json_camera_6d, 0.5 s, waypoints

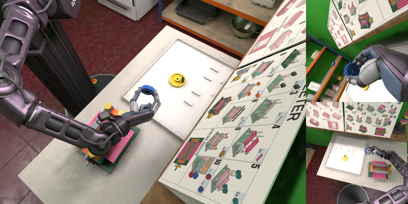R -17 -28 641, 19 -86 47, 97 23 2, 30, tips 16 17 105, 20 59 106, 4 58 105, -8 36 47, -18 35 42. Base. Camera 802, -4 -48 -88
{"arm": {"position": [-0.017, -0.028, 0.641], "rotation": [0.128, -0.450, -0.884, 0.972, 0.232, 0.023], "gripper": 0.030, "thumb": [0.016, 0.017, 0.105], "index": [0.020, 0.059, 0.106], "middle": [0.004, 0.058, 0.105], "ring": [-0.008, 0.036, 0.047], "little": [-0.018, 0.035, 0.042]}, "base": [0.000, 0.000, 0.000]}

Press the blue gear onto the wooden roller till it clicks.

{"arm": {"position": [-0.018, -0.029, 0.641], "rotation": [0.127, -0.451, -0.884, 0.973, 0.231, 0.022], "gripper": 0.014, "thumb": [0.016, 0.047, 0.095], "index": [0.018, 0.043, 0.101], "middle": [0.004, 0.045, 0.100], "ring": [-0.009, 0.036, 0.047], "little": [-0.018, 0.035, 0.043]}, "base": [-0.041, -0.048, -0.265]}
